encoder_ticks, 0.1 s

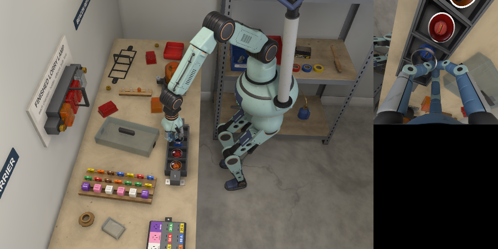R joints -33 39 91 -7 43 48, 446 303 73, 1 0 -100, 98 -18 1, 0, tips 0 -9 146, 7 3 146, -6 3 146. Torso joints 271. Base. Camera 506 1306 1323, -8 -65 -76, -99 12 0
1670,2493,3080,1968,2541,2596,0,0,-9,146,7,3,146,-6,3,146,271,0,0,2048

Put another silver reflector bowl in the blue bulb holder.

1671,2499,3075,1968,2544,2595,0,0,3,139,-3,-4,139,3,-8,139,271,0,0,2048
